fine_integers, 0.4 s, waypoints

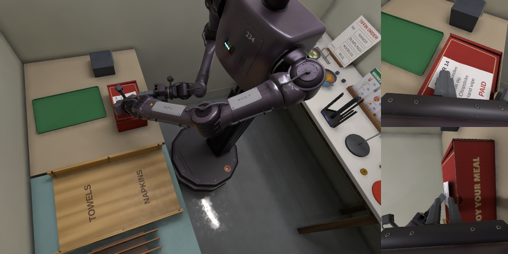R 391 -230 116, 88 -42 -20, -21 3 -98, 14. L 500 -243 106, 12 -70 -70, -98 -17 0, 0. Base. Camera 649 407 1077, -35 -35 -87, -85 50 15
39077,-23014,11606,-11375,16892,-14264,1414,49999,-24272,10556,19274,-16198,8036,0,0,0,0

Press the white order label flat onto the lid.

32710,-24024,15557,-11258,16812,-14348,2286,49952,-24326,10141,19236,-16299,7974,0,20,-21,-3
